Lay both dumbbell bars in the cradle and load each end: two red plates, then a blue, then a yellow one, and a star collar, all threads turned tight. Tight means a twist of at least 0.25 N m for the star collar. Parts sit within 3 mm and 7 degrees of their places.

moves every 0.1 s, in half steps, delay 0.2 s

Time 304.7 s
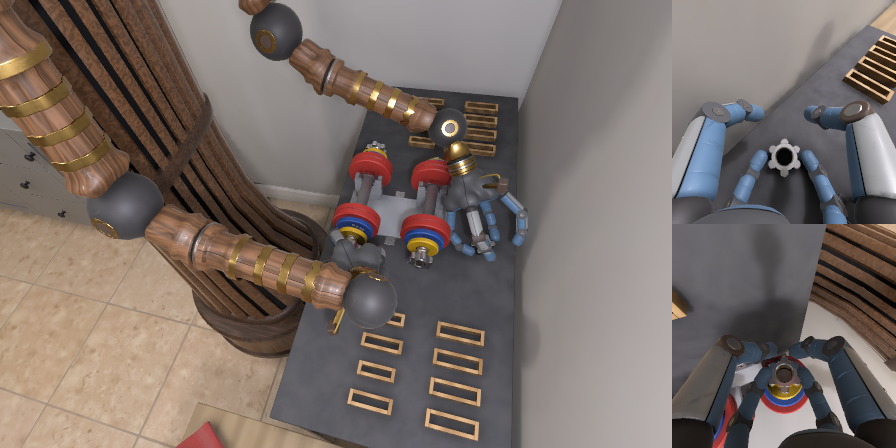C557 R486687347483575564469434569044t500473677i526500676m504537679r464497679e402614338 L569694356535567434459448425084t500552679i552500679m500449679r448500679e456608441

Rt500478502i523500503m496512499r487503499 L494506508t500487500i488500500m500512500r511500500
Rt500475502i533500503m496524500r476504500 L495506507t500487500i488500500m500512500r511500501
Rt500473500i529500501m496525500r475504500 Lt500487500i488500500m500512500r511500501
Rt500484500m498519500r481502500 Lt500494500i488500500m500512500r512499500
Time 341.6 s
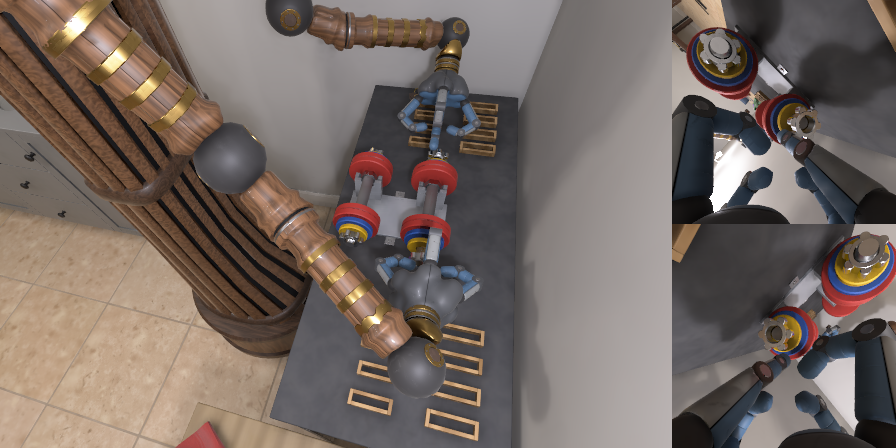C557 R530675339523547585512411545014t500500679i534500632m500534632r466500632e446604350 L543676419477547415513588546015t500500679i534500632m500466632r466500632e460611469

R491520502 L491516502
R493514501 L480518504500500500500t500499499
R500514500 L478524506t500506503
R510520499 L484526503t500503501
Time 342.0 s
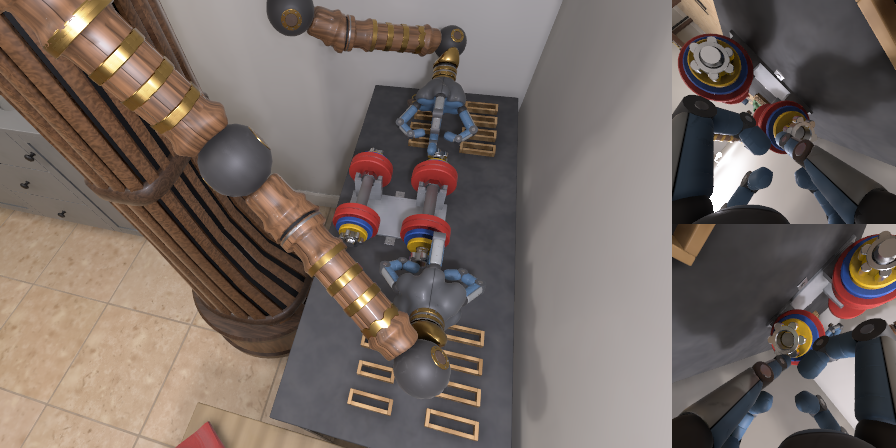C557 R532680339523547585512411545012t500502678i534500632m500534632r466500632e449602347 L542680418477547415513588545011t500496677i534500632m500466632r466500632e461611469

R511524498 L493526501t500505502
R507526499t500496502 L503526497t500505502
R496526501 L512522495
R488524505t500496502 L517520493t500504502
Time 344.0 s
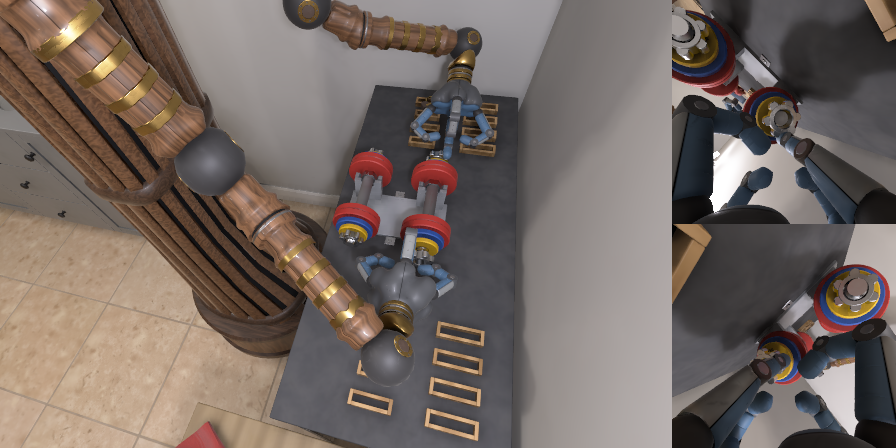C557 R521681344523547585512412545014t500501678i534500632m500534632r466500632e436608353 L551680415477547415513588546012t500497677i534500632m500466632r466500632e471607468

R535494491t500499501 L464504508
R535500491t500497502 L464510508t500504502
R533506492t500494504 L468514506t500505503
R529512493 L474520507t500507504
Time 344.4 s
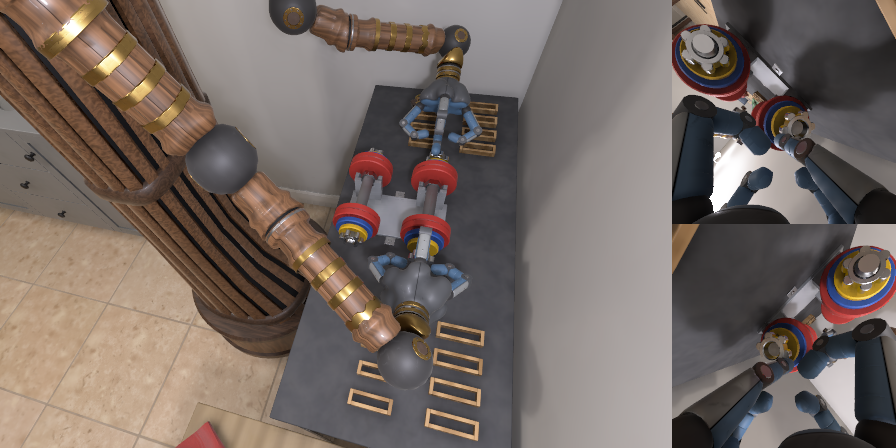C557 R527679342523546585512411545008t500507675i534500632m500534632r466500632e442606351 L544679416477547415513588546009t500494675i534500632m500466632r466500632e463610469

R522518494 L481524503t500507504
R517522498 L489526502t500507503
R509526498t500496502 L499526498t500506503
R501526502 L507524496
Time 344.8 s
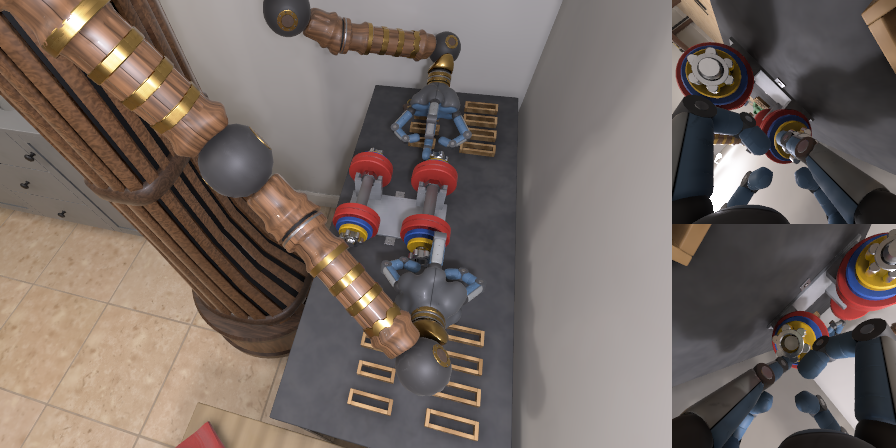C557 R533682341523546586512411545011t500503677i534500632m500534632r466500632e450602346 L539684417477547415512588545013t500498678i534500632m500466632r466500632e459611469

R491524502t500496502 L514522495
R484522506t500495502 L519518494
R477520507t500495502 L526512493t500501501
R471514509 L530506492t500499500
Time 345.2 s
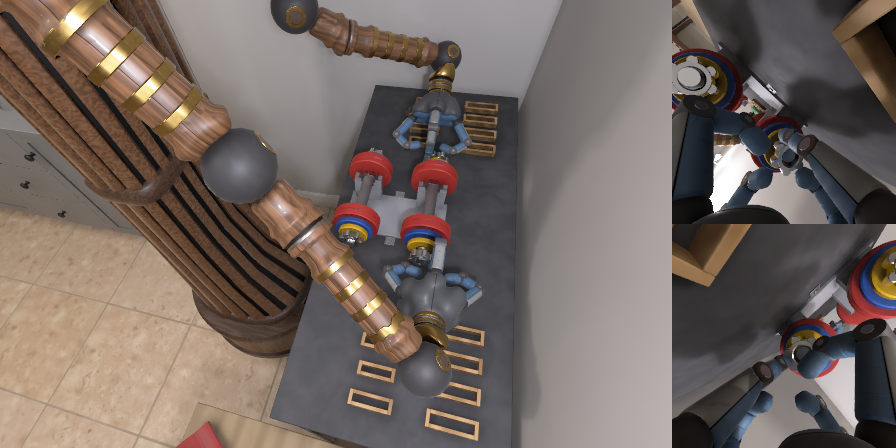C557 R534688341523547585512411545013t500501678i534500632m500534632r466500632e452600341 L541689417477546415512589545017t500502680i534500632m500466632r466500632e464610469

R467508511 L532500491
R462504512 L532494491
R464496510e476516524 L529486491
R467488511e477514525 L525480492
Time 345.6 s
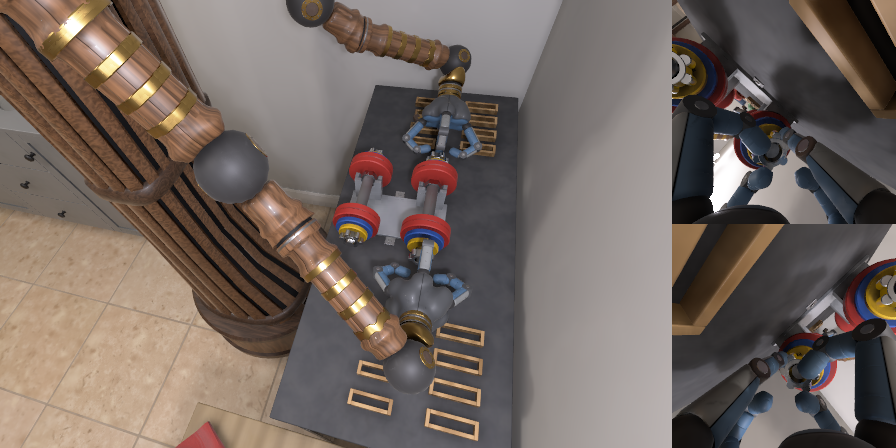C557 R528691343523547585512412545018t500496680i534500632m500534632r466500632e448602344 L548691415476546415512589545018t500504681i534500632m500466632r466500632e473606468

R470482511 L517476493
R474480510 L512474495t500497498
R486486505t500502499 L504484499
Rt500503499 L500494500t500496497
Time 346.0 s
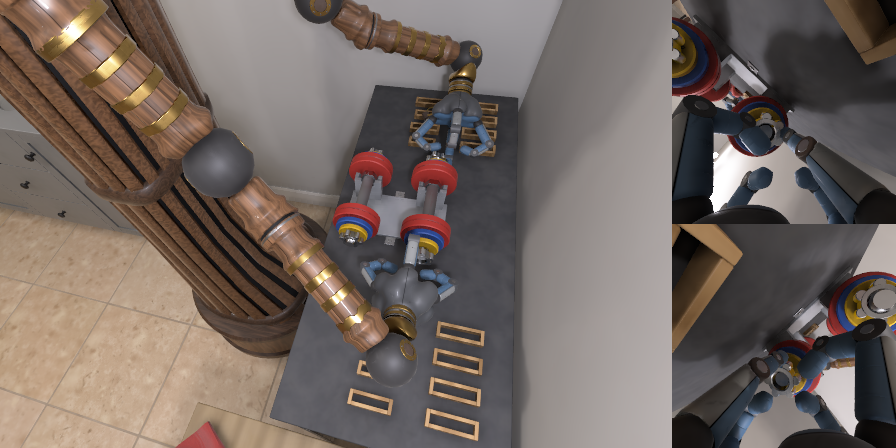C557 R521689345523548585513412546019t500495681i534500632m500534632r466500632e440607350 L554687413477547415513588545019t500504681i534500632m500466632r466500632e478604468

Rt500504498 Lt500495497
Rt500505498 Lt500495497
R498496501t500507497 L497496500t500495498
Rt500508496 Lt500496498
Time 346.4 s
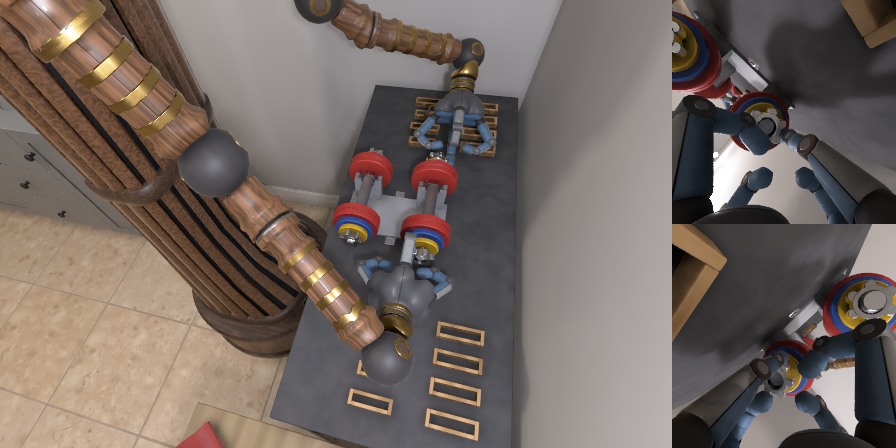C557 R520688345523547585513412545019t500495681i534500632m500534632r466500632e438608352 L554686413477547415513588545016t500501679i534500632m500466632r466500632e478604467

Rt500507496
Rt500506496
hold
R497496500 Lt500499500
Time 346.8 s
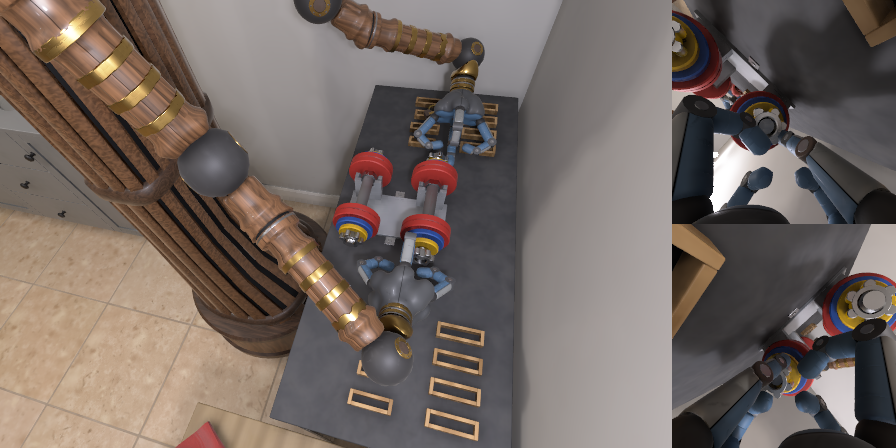C557 R520688345523547585512412545014t500500678i534500632m500534632r466500632e438608352 L554686413477547415513588545013t500498678i534500632m500466632r466500632e478604467

R496486501 L496486501
R493476501t500502499 L493476501t500499500
R497470500 L486472502t500499499
R504472499 L479474503t500500499
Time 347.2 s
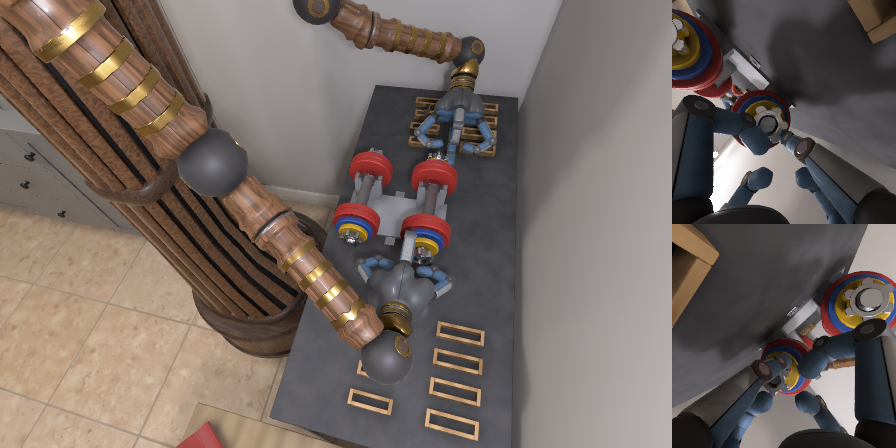C557 R520686345523547585512412545013t500501678i534500632m500534632r466500632e437608352 L554684413477547415512588545014t500499679i534500632m500466632r466500632e477604467

R513474497t500502499 L473480505
R520478496 L468486506
R527484495t500501500 L464492508t500501501
R532490494t500498501 L463500509t500501501
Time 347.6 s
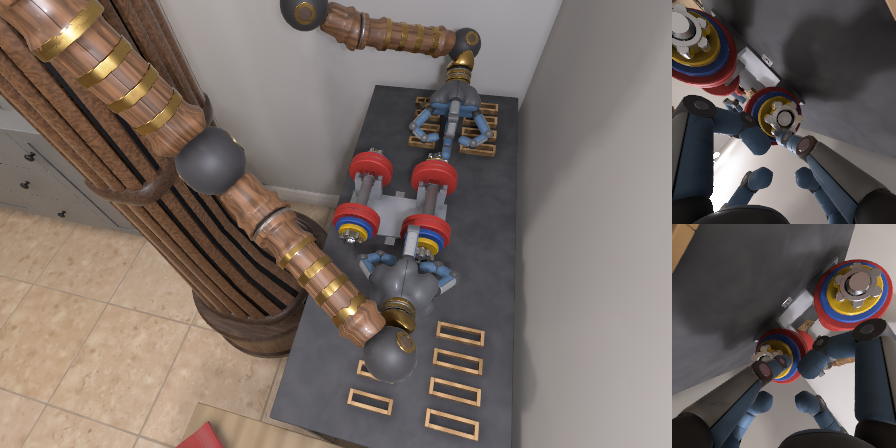C557 R522681345523547585512412545012t500503677i534500632m500534632r466500632e436608353 L550679413477547415513588546012t500497676i534500632m500466632r466500632e470608467

R535496491t500496502 L463508509t500503502
R533504492t500497502 L465514509t500506503
R530510492t500493504 L471518507t500506504
R526516493t500493504 L477522504t500506504
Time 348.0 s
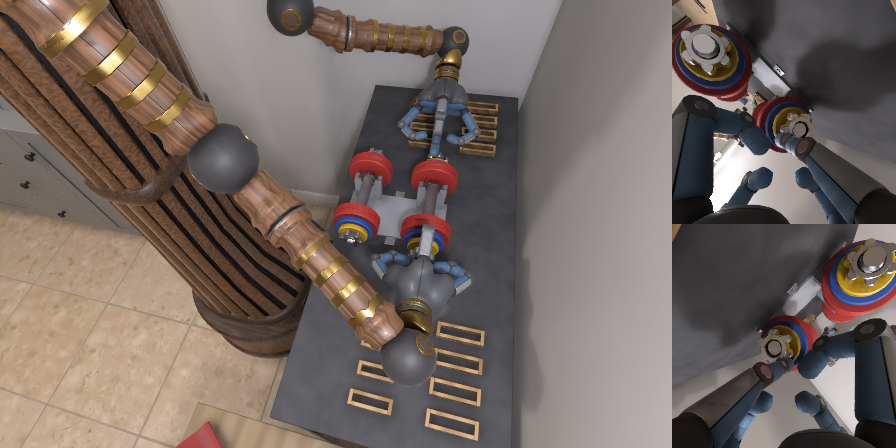C557 R529679343523546585512411545009t500505676i534500632m500534632r466500632e445604350 L542680416477547415513588545011t500496676i534500632m500466632r466500632e460611469

R520520496 L486524502t500506503
R511522498t500493503 L492526499t500506503
R504524499t500494503 L502526499
R497526503 L510524496
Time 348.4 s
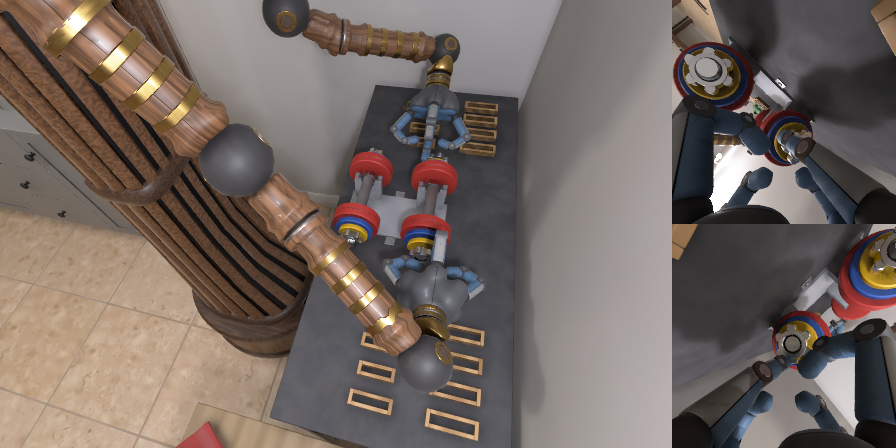C557 R534683342523546586512411545013t500502678i534500632m500534632r466500632e450601346 L539684416477547415512588545015t500500679i534500632m500466632r466500632e459612469

R488526505 L519520494
R481522506t500499501 L523516493t500501500
R474516507 L527510492t500499500
R468512509 L530504492t500499499
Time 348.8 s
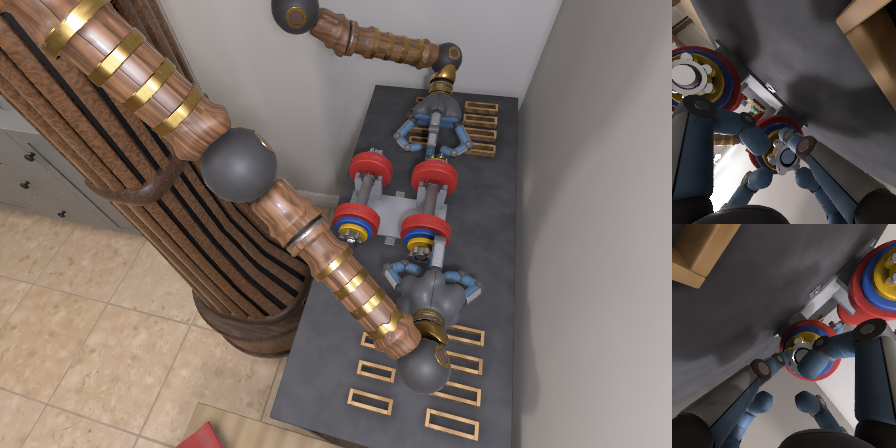C557 R533689342523547585512412545017t500497680i534500632m500534632r466500632e452600342 L542690415477546415512589545018t500503680i534500632m500466632r466500632e464610469

R464506510 L532496491t500498499
R464498510e477514523 L530490489t500499499
R464492510t500502499 L527484492t500496498
R467486511t500503498 L523478493
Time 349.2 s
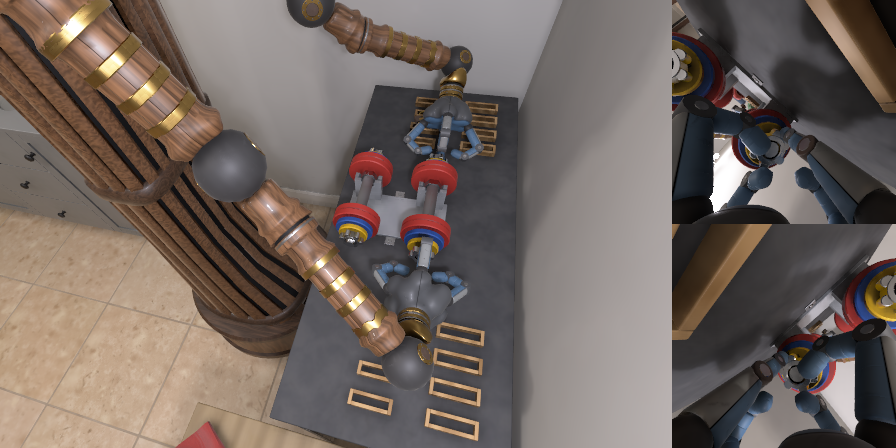C557 R527691344523547585512412546018t500496681i534500632m500534632r466500632e447603345 L549691413477546415512589545019t500504681i534500632m500466632r466500632e473606468

R471480509t500504498 L514474495t500495497
R477476510t500503498 L507472496t500495497
R484474506t500504497 L499472498t500495497
R493472504t500504497 L492470499e486506491
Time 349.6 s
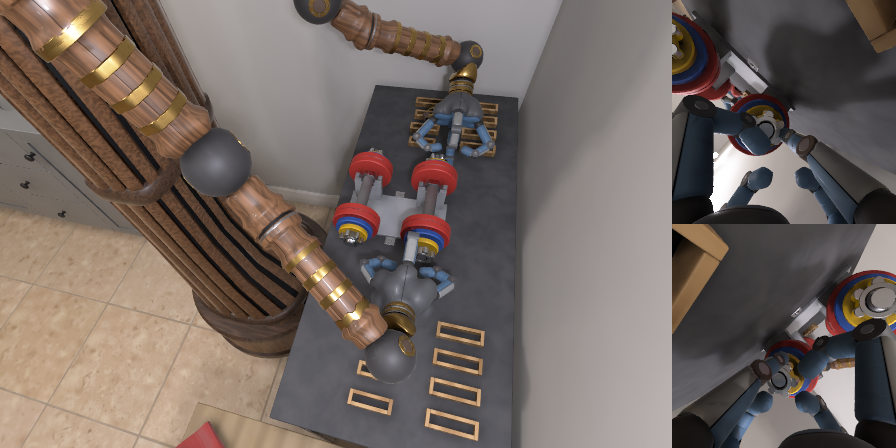C557 R521688346523548585513412546017t500497681i534500632m500534632r466500632e439607351 L554686412477547415513588545017t500502680i534500632m500466632r466500632e477604467

R503472500t500505497 L483474502
R511472498 L477478504
R517474495t500504498 L471482507
R524478495t500503498 L466488506
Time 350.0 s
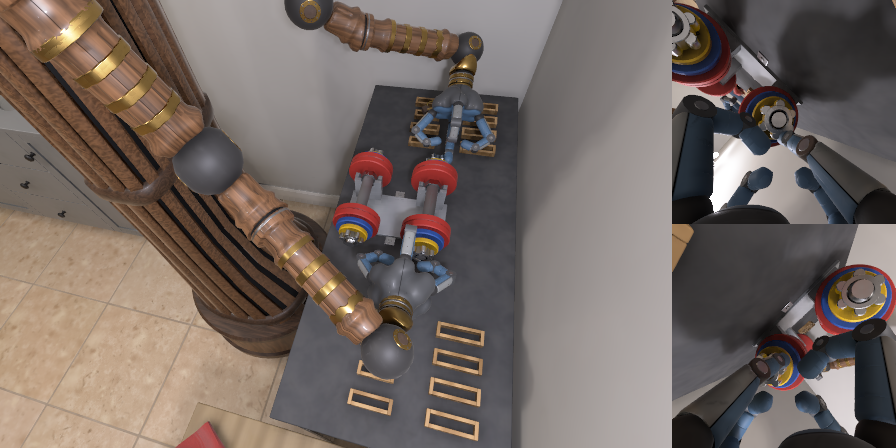C557 R520683347523547585513412546015t500500678i534500632m500534632r466500632e435609354 L552681412477547415513588546013t500499678i534500632m500466632r466500632e472606466

R530486492t500502499 L464496508
R534492494 L464502508
R535498491t500500501 L464510508t500503502
R533506492t500497502 L467516508t500504503
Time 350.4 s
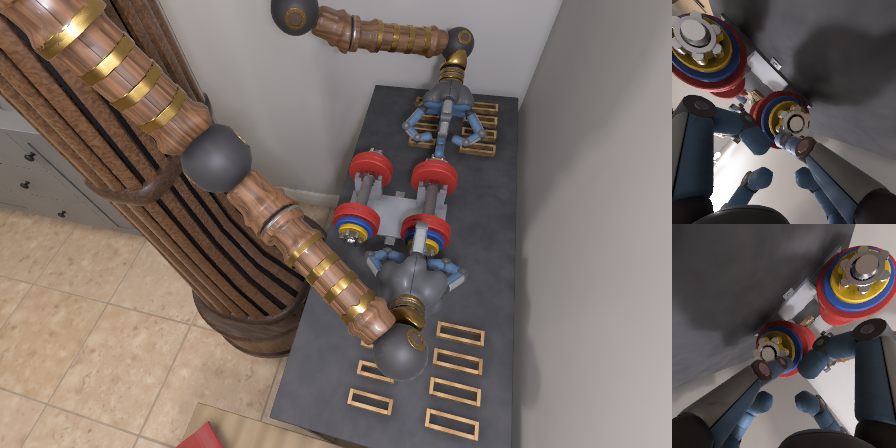C557 R526679345523547585512412545009t500506675i534500632m500534632r466500632e439607353 L545679413477547415513588546010t500495675i534500632m500466632r466500632e464610467

R527512495t500495503 L473520505t500505503
R523516496t500493504 L480522504t500506504
R517522495t500492505 L489526502t500506503
R510524499t500492504 L496528498t500506503
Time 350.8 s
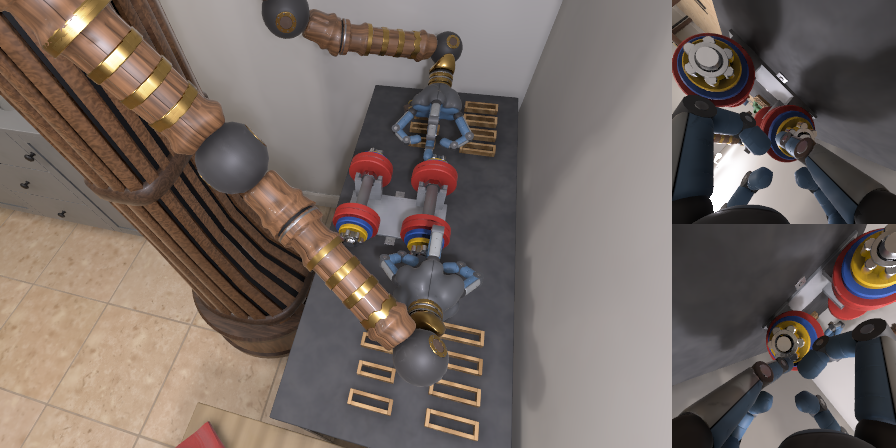C557 R533681344523546586512411545009t500505676i534500632m500534632r466500632e447603349 L540682415477547415513588545012t500497677i534500632m500466632r466500632e458612468

R501526502t500494503 L506524498t500505502
R493526504t500495502 L512522495t500503502
R484522506t500497502 L520518493t500502501
R478520506 L525514492
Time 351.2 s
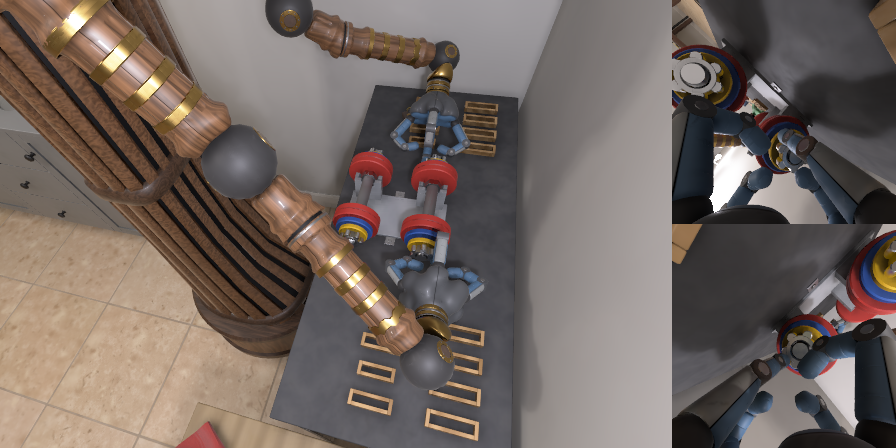C557 R535686343523546585512411545016t500499679i534500632m500534632r466500632e452600344 L539688414477546415512589545017t500502680i534500632m500466632r466500632e461611468

R471516507t500500501 L530506492t500503501
R467510511 L532502491t500499500
R465502512t500499500 L532494491t500497498
R464498510 L529488491t500496498
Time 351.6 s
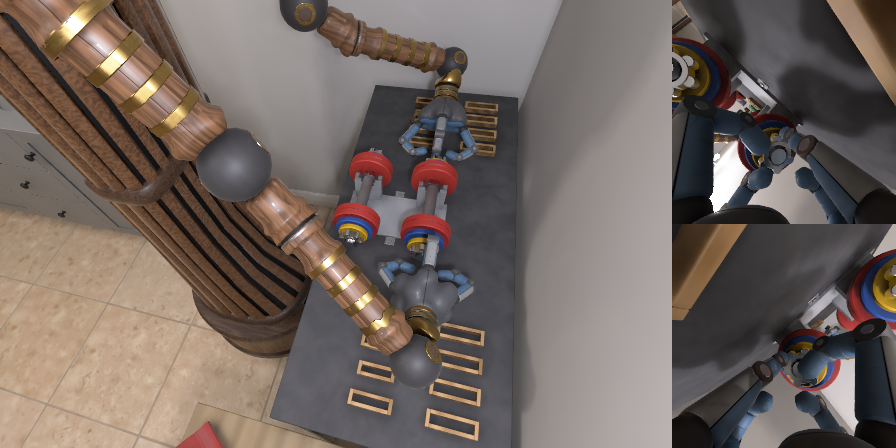C557 R530691345523547585512412545018t500497681i534500632m500534632r466500632e449602344 L545691413477546415512589545020t500505681i534500632m500466632r466500632e469608467

R477496507e491506514 L516490494t500498499
Rt500504498 Lt500496498
Rt500506497 Lt500495497
Lt500496497
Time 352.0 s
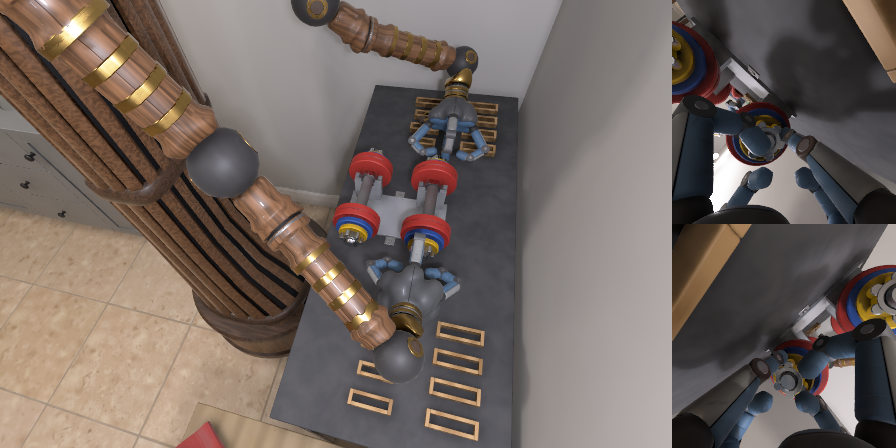C557 R525691346524547585512412546020t500494682i534500632m500534632r466500632e443606349 L550690411477547415512588545018t500503681i534500632m500466632r466500632e476605466

Rt500507496 Lt500495497
Rt500508496 L498496501
R496494501t500508496
R486488505t500507496 L507488499t500495497
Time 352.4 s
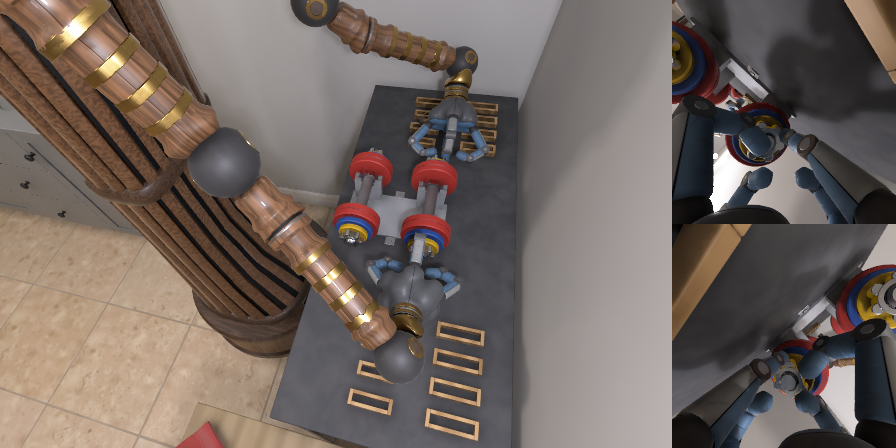C557 R525691346523547585512412545017t500497680i534500632m500534632r466500632e443605349 L551690411477547415512588545016t500502679i534500632m500466632r466500632e476605466

R475484508t500507496 L513478497
R475478508t500508495 L512472495
R480474507 L503470497
R487472503 L497470500
